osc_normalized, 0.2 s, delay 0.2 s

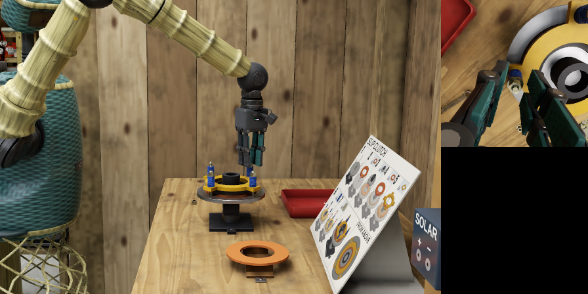R 754 -109 173, -1 0 -100, -79 -62 0, 26. Base. Camera 881 -1688 512, -13 97 -19, 99 14 1

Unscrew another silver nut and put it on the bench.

[0.000, 0.000, 0.000, 0.000, 0.000, 0.000, 1.00, 0.000, 0.000, 0.000]
